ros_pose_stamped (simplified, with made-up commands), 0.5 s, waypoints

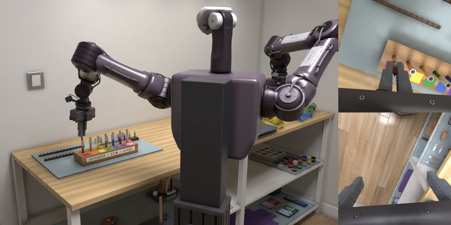R 490 -150 279, 0 0 -100, 0 100 0, 110. L 132 658 148, 3 15 -99, 98 -19 0, 6. Base. Camera -1082 -291 621, 89 38 -24, 39 -92 0
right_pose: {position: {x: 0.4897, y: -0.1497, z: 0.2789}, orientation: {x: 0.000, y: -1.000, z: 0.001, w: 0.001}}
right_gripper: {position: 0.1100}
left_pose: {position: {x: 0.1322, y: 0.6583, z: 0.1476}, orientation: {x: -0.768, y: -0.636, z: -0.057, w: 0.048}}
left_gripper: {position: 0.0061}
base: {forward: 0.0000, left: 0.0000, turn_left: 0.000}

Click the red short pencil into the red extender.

right_pose: {position: {x: 0.4903, y: -0.1496, z: 0.2786}, orientation: {x: 0.000, y: -1.000, z: 0.000, w: 0.001}}
left_pose: {position: {x: 0.1322, y: 0.6574, z: 0.1290}, orientation: {x: -0.768, y: -0.636, z: -0.057, w: 0.048}}
left_gripper: {position: 0.0000}
base: {forward: 0.0004, left: -0.0002, turn_left: 0.000}
